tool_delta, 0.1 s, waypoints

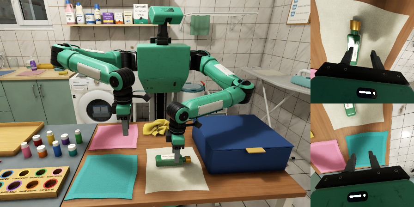R -118 379 633, 0 100 1, 6 1 -100, 38. L 87 516 645, 0 100 1, 4 1 -100, 52. Base. Camera 1391, 0 39 92, 100 0 0

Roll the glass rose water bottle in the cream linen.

R528523522500500499500 L511530499500501498495 B500500500
